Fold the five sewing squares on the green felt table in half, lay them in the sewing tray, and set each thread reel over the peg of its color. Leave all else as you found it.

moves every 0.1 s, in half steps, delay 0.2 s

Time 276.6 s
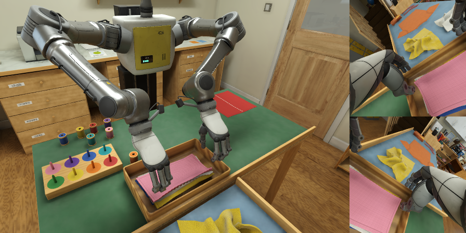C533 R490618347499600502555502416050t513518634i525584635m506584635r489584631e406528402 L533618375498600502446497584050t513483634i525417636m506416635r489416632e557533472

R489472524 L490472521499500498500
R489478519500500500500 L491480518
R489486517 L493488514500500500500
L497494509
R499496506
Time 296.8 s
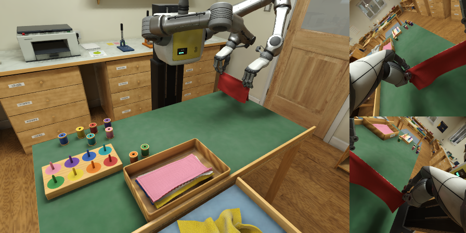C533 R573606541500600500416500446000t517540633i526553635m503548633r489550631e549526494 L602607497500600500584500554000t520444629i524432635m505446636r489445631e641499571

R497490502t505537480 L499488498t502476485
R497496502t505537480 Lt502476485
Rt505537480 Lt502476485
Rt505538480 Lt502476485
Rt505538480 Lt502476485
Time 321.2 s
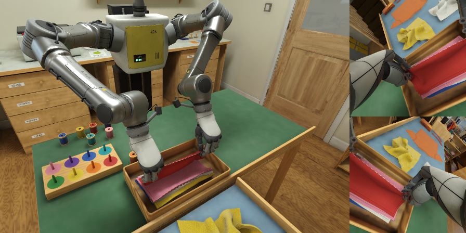C533 R485625353491599514554516417000t517541633i526554636m507549634r489551632e403537402 L528625383491599514447483583000t520444629i527433635m506443637r489446631e541525473

R508514490501500502500t505537480 L509512492t502475484
R508512490t505537480 L508512490t502475484
R506514491t505537480 L509514492500498500500t502475484
R507516493501500502500t505537480 L509514492503498501500t502475484
R506516491t505537480 L507514493t502475484e499548491
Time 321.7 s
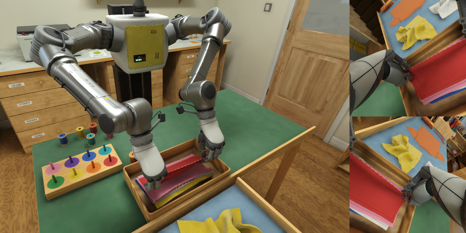C533 R487629349490598516553519417000t517541633i526554636m507549634r489551632e408541402 L530628380490598515447481583000t520444629i527433635m506443637r489446631e541532472

R506516491t505537480 L507514493501500502500t502475484e505548497
R507516496500500500500t505537480 L508514494t502475484
R505512497t505537480 L506512498t502475484
R503510498501500502500t505537480 L504510499500500500500t502475484
R502506499t505537480 L504504499t502475484
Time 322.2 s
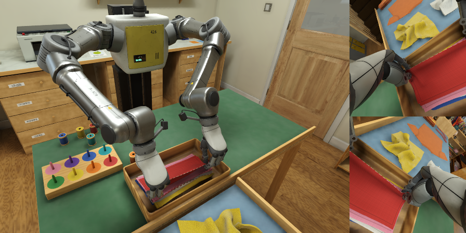C533 R489634347489598517553520418000t517541633i526554636m507549634r489551632e411546401 L532633377488598517447479582000t520444629i527433635m506443637r489446631e541540471

R500504500t505537480 L503502501t502475484
Rt505537480 Lt502475484
Rt505537480 Lt502475484
Rt505537480 Lt502475484
Rt505537480 Lt502475484
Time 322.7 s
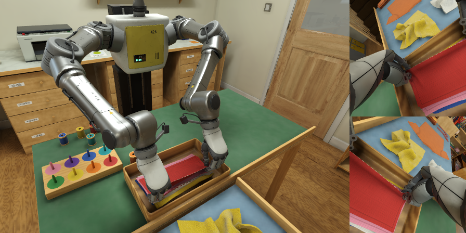C533 R490636346488598518553521418000t517541633i526554636m507549634r489551632e413549401 L533635376488598518447479582000t520444629i527433635m506443637r489446631e541543470

Rt505537480 L501498504t502475484
Rt505537480 Lt502475484
Rt505537480 Lt502475484
Rt503530485i494482491m499496497r500505501 Lt501483490i495517493m500510494r500495501
R501496504499500498500t499506496i499504499m500514501r499519502 Lt497507500i497502498m501493498r500486501
R499494506t497483501i501525502m500527503r500528500 Lt494532505i498487500m501480500r500476501
Rt496475501i499528500m500530502r500521499 Lt493538505i499483500m501475500r500475500
Rt496474502i499523499m500520500r500509498 L498496504t494535504i499483501m500479499
R501494504t498488500m500510499r500508499 Lt498514500i500493500m500490499r500493499
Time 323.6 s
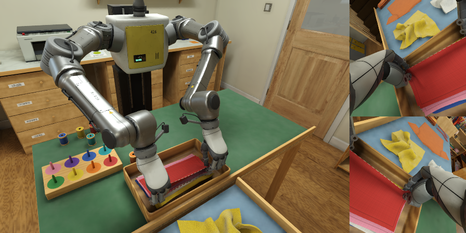C533 R489636346489598517553520418004t517541632i526561636m506563635r488569633e413548401 L533635376489598518447479582003t518452630i525431634m506436636r489432632e541543470

R501494504t500497500m500506500 L499496503t500503500i500499500
Rm500505500r500505500 L501496504
R502496503m500505500 L501496504
Lt500499500m500501500
R501494504m500505501 L499494503
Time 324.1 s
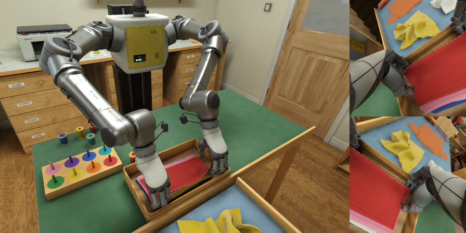C533 R489635346489598517553520418049t513517634i525584635m506581635r489584631e412548401 L533634376488598518447479582051t513483634i525416635m507416635r489416631e541543470

R501490504 L501490504499500498500
R501488504499500498500m501504501 L501488504
R502488503 L501488504496500498500
R501488502496500498500m500499500 L499488503
R503486501496500498500m500497499 L501486502496500498500
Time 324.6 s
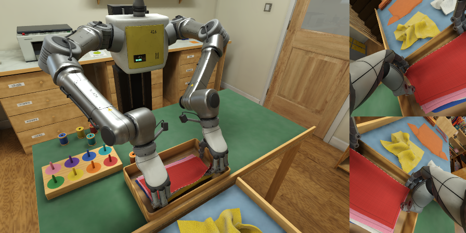C533 R489634346490598517553520418052t513518634i525584635m506586636r489584631e411547401 L533633376489598517447480582050t513482634i525416635m507417635r489416631e541541470

R502484499496500498500 L503486501496500498500
R502482499495500496500m500498500 L504484499495500496500
R503482498493500497500 L504482499493500497500
R503482498493500497500 L503480498493500497500
R506480498495500496500 L505480497493500497500
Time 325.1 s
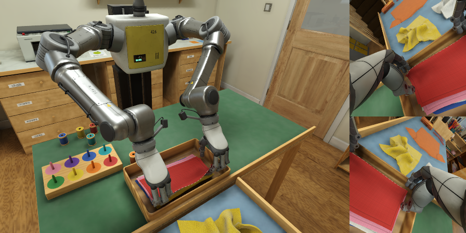C533 R490631345492599514554516417050t513518634i525584635m507584635r489584631e410545401 L533630375491599514446484583050t513482634i525416635m507417635r489416631e541538471

R503478498495500496500 L503482498495500496500
R503476501493500497500 L503478501495500496500
R499472503492500496500 L503474501493500497500
R499468506492500496500e494480502 L502470503492500496500e497482502
R498464508495500496500e495478503 L500468507494500494500e495478503
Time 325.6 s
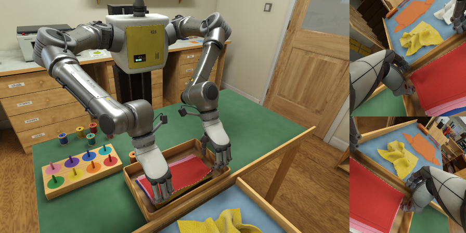C533 R491626344495600508554510416050t513518634i525584635m507584635r489584631e409542402 L534626373495599509446490584050t513482634i525416635m507417635r489416631e542535472

R496462512495500496500 L495462511495500496500e498476504
R492458513495500496500 L494460513493500497500e503472508
R489458519495500496500 L492458517
R487458523496500498500 L490460521496500498500
R488464525497500499500 L487464523
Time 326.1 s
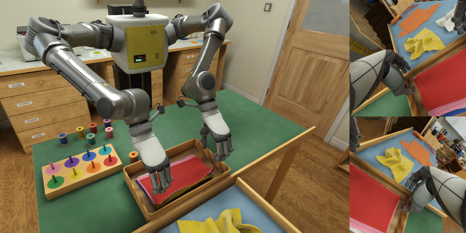C533 R490616345499600502554502416050t513518634i525584635m507584636r489584631e403532403 L534616375499600502446498584050t513482634i525416635m507417635r489416631e543524475

R487468523 L488472522499500498500
R488478522 L489480519
R491484518500500500500 L492486517
R494492513 L496490512
R499494506
